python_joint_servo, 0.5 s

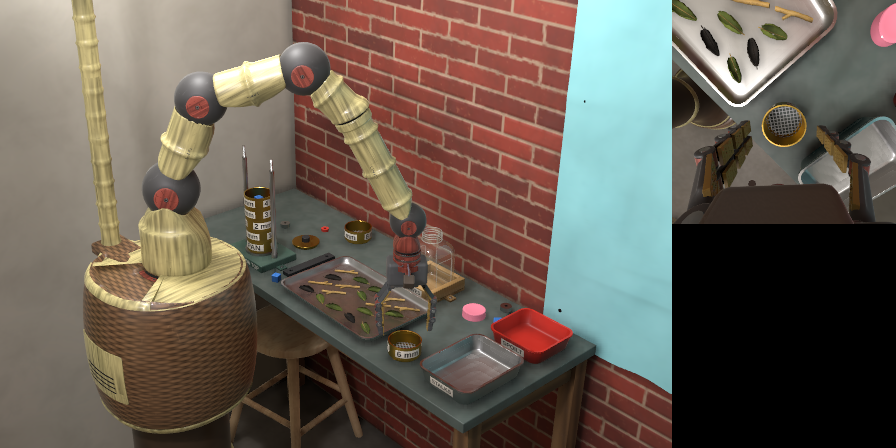R joints 45 21 41 90 0 27 -93, 408 -372 839, 0 -1 -100, 75 -66 1, 102. Torso joints 260. Base. Camera -989 -1632 2046, 61 65 -45, 73 -68 0
arm.servo_j([0.778, 0.369, 0.721, 1.572, -0.001, 0.470, -1.627])
arm.gripper.move(0.102)
torso.move(0.260)
base.move(0.000, 0.000, 0.000)

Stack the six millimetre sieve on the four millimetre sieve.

arm.servo_j([0.781, 0.438, 0.745, 1.534, -0.001, 0.412, -1.629])
